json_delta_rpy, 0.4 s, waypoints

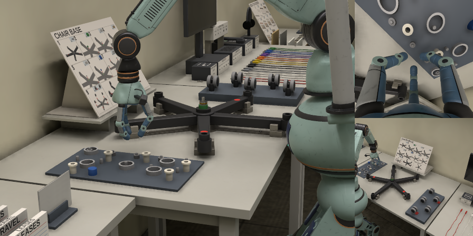R 477 228 81, -1 -2 -100, 94 33 -1, 30, tips 0 -24 147, 20 11 147, -20 11 146. Base. Camera -206 1663 582, 34 -90 -28, -94 -35 -2

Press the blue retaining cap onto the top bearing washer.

{"arm": {"position": {"x": 43.5, "y": 148.5, "z": -25.2}, "rotation": {"roll": 0.8, "pitch": -0.3, "yaw": 1.0}, "grip": 0.22, "thumb": {"thumb_x": 0.0, "thumb_y": -0.6, "thumb_z": 0.3}, "index": {"index_x": 0.7, "index_y": 0.6, "index_z": 0.2}, "middle": {"middle_x": -0.8, "middle_y": 0.6, "middle_z": 0.3}}, "base": {"forward": -0.3, "left": -0.2, "turn_left": 0.0}}
